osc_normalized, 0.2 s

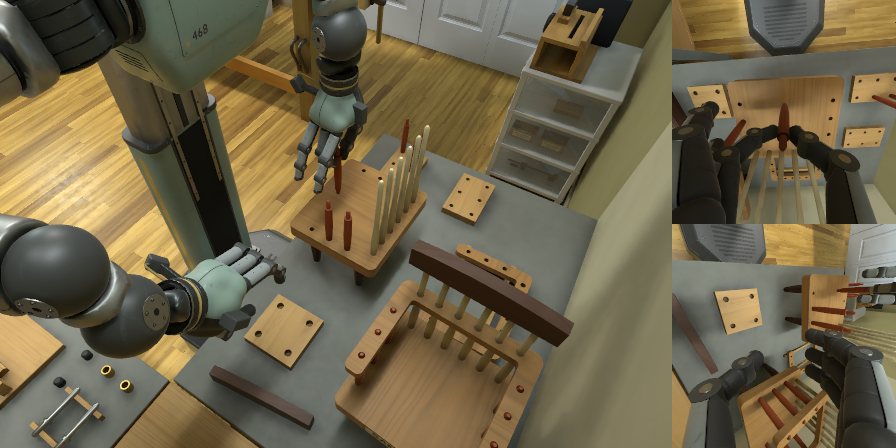R 428 -319 262, 0 64 -77, 0 77 64, 46, tips 0 -32 145, 23 32 146, 0 32 146, -23 31 146. L 380 -23 261, 0 -1 -100, 15 99 -1, 8, tips 0 13 144, 23 -77 145, 0 -13 146, -23 -77 145. Base. Camera 694 -522 823, -33 52 -79, 84 54 0

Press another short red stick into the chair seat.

[0.000, 0.000, 0.000, 0.000, 0.000, 0.000, 0.26, 0.000, 0.000, 0.000, 0.000, 0.000, 0.000, 0.000, 0.000, 0.000, 0.000, 0.000, 0.000, 0.004, -0.281, 0.007, 0.002, 0.000, 0.109, 1.00, 0.000, 0.000, 0.000, 0.000, 0.000, 0.000, 0.000, 0.000, 0.000, 0.000, 0.000, 0.000, 0.000, 0.000, 0.000]
